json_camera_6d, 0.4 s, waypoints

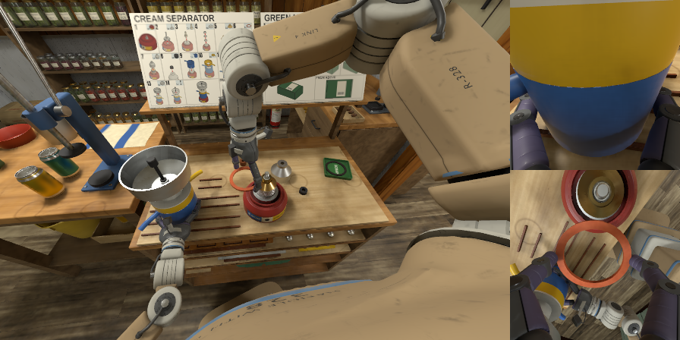R -27 20 505, 0 68 73, 57 60 -55, 90, tips 0 -55 146, 0 51 147. L -282 136 629, -25 -57 78, 97 -19 17, 126, tips 0 73 146, 0 -72 146. Base. Head -24 47. Camera 606, 0 -68 -73
{"right": {"position": [-0.027, 0.020, 0.505], "rotation": [0.820, -0.418, 0.391, 0.572, 0.604, -0.555], "gripper": 0.090, "thumb": [0.000, -0.055, 0.146], "index": [0.000, 0.051, 0.147]}, "left": {"position": [-0.282, 0.136, 0.629], "rotation": [-0.048, -0.798, -0.600, 0.966, -0.189, 0.174], "gripper": 0.126, "thumb": [0.000, 0.073, 0.146], "index": [0.000, -0.072, 0.146]}, "base": [0.000, 0.000, 0.000], "head": [-0.419, 0.819]}

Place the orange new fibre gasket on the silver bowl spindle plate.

{"right": {"position": [0.041, 0.000, 0.542], "rotation": [0.820, -0.420, 0.389, 0.573, 0.600, -0.559], "gripper": 0.075, "thumb": [0.000, -0.042, 0.146], "index": [0.000, 0.033, 0.146]}, "left": {"position": [-0.281, 0.135, 0.629], "rotation": [-0.045, -0.799, -0.599, 0.970, -0.178, 0.165], "gripper": 0.115, "thumb": [0.000, 0.024, 0.150], "index": [0.000, -0.007, 0.145]}, "base": [0.001, 0.000, 0.001], "head": [-0.418, 0.819]}
